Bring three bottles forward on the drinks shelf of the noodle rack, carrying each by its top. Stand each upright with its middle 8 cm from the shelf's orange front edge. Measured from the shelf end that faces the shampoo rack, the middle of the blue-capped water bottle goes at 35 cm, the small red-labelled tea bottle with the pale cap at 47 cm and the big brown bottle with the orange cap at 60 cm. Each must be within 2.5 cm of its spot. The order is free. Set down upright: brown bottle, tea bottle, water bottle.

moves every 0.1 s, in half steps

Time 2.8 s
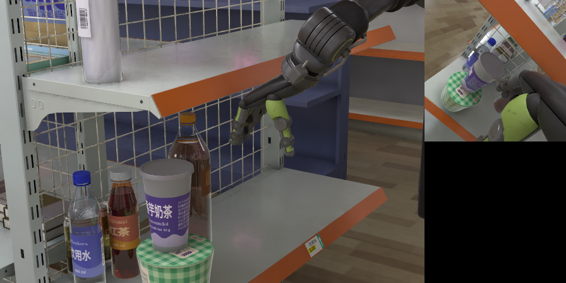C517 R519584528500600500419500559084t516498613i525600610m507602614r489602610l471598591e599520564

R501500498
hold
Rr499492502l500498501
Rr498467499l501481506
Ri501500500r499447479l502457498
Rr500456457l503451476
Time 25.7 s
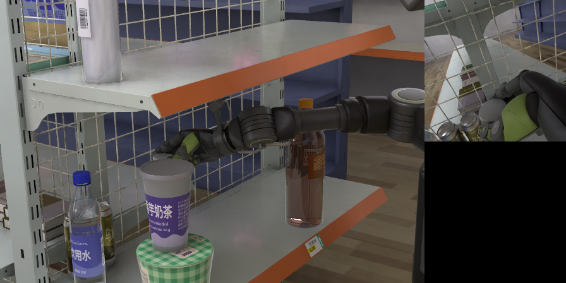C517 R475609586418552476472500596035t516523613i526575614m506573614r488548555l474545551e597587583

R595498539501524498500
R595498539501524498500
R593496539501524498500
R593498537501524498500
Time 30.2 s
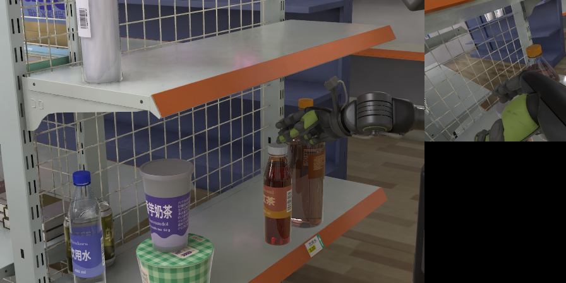C517 R532600597411546506506500600061t516512613i526589613m507590614r488546563l474544558e648598576

R408504459499472510500t500499500i500499500m500499500r500500501l500500501
R400514463499472510500t500504500m500498500l500500499
R395518466499472510500t500499500i500499500m500501500l500500501
R395520466499470510500m500501500
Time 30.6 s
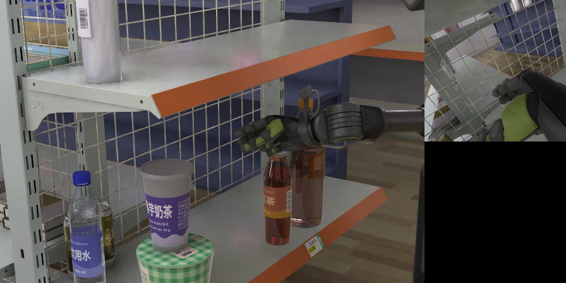C517 R512602589409539487486500599058t516514614i526588613m507588614r488546564l474544558e635593582

R397520467499470510500m500501500
R397520467497472510500m500499500e417500516
R397520469497472510500m500499500e414506511
R395518468497472510500l500500499
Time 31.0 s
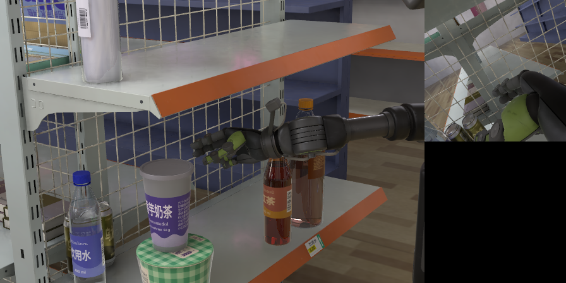C517 R491606582411533468466500594059t516513613i526588613m507588614r488546564l474544559e619592585

R397516469498472508500
R398512471498472506500
R399510474498472506500
R401506476499472504500
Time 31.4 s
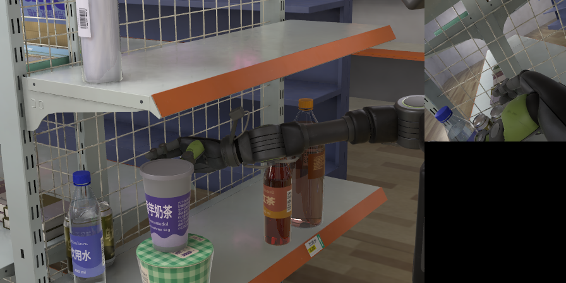C517 R470609576419529450447500585059t516513613i526588613m507588614r488546564l474544558e600591584

R401504476498472501500
R404500479499474502500
R416498482499478502500
R429496486499482502500
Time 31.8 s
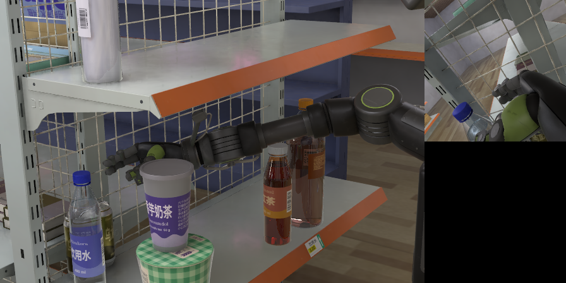C517 R451610572429527435433501574059t516513613i526588613m507588614r488546564l474544558e579584573

R451494490502488501500
R471494494502492501500
R487496496
hold
